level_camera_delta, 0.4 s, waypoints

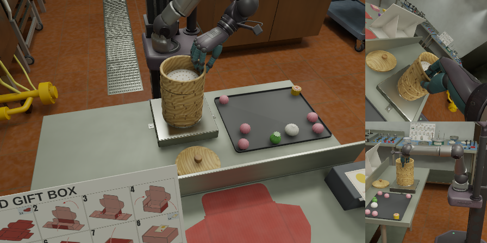R 67 542 753, -20 97 -13, -82 -24 -52, 3, tips 15 35 124, 20 55 126, 4 51 123, -13 49 122, -28 55 109. Base. Camera 775, 0 72 69, 100 0 0

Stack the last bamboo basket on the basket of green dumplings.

R500501500500500500503t500498500i500502500m500502500r500502500l500502500 B500500500
